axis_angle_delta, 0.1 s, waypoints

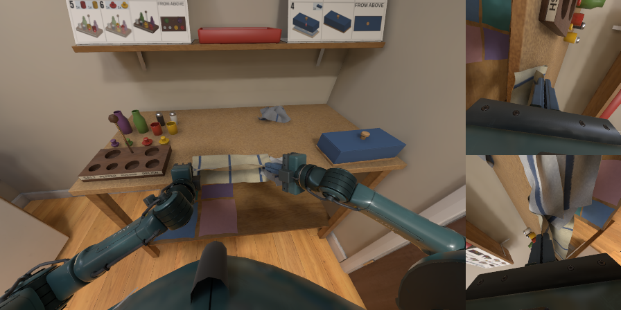R 468 -167 100, 76 47 -44, -50 -1 -87, 2. L 483 101 91, 92 2 -40, 40 1 92, 2. Base. Head -6 41. Camera 113 -8 477, 75 -7 -66, -10 -100 0

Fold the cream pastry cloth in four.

right position: -0.6 0.0 -1.7; rotation: 0.07 -1.00 0.01 5.1; gripper: 0.0
left position: -0.7 0.1 -1.9; rotation: 0.08 -1.00 0.05 5.8; gripper: 0.0
base: 0.0 0.0 0.0
head: 0.2 0.0
